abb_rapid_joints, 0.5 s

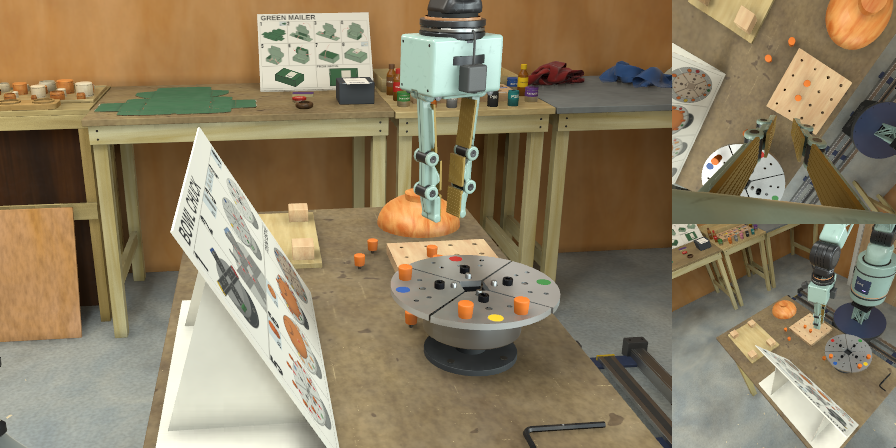R joints -12 37 92 1 50 79, 836 170 145, 1 1 -100, -93 -38 -1, 32. Torso joints 30. Base. Camera 1117 1251 507, -11 -94 -34, -99 11 -1
MoveAbsJ [-11.7,37.3,92.3,0.5,49.9,79.1], vmax, fine, tool0;
g_MoveTo 32.0;
Set_torso [30.4];
Set_base [0.0,0.0,0.0];

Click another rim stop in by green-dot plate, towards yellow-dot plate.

MoveAbsJ [-8.3,39.4,96.8,-0.4,43.8,76.3], vmax, fine, tool0;
Set_base [-0.1,0.0,0.0];
